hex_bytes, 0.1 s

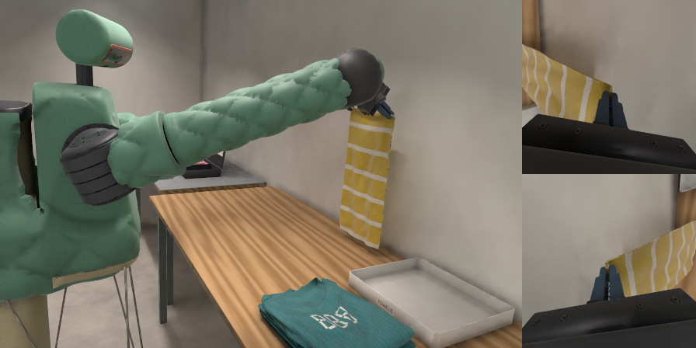R 457 91 1394, 75 56 36, -51 83 -24, 4. L 361 81 1596, 75 56 36, 50 -83 24, 3. Base. Camera 644, 1 23 97, 100 -5 0

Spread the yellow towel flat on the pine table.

8008837E77F88017FEFFF80377D7ED81A7FB7FEFFF800800800
